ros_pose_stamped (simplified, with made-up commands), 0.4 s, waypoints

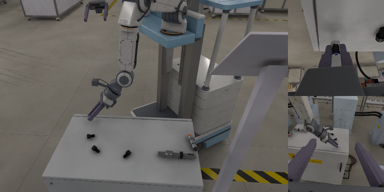R 634 50 366, 42 84 -35, 88 -47 -4, 80. L 790 326 35, 62 -23 -75, 34 94 0, 16. Camera 921 1059 642, -39 -72 -58, -88 48 0
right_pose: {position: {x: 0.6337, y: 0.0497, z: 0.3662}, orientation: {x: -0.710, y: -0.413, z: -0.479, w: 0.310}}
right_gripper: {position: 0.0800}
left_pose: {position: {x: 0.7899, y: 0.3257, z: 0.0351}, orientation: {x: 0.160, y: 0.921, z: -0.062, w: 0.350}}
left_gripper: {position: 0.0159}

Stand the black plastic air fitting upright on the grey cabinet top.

right_pose: {position: {x: 0.6336, y: 0.0496, z: 0.3663}, orientation: {x: -0.710, y: -0.413, z: -0.479, w: 0.310}}
left_pose: {position: {x: 0.7899, y: 0.3257, z: 0.0206}, orientation: {x: 0.164, y: 0.919, z: -0.065, w: 0.353}}
left_gripper: {position: 0.0000}
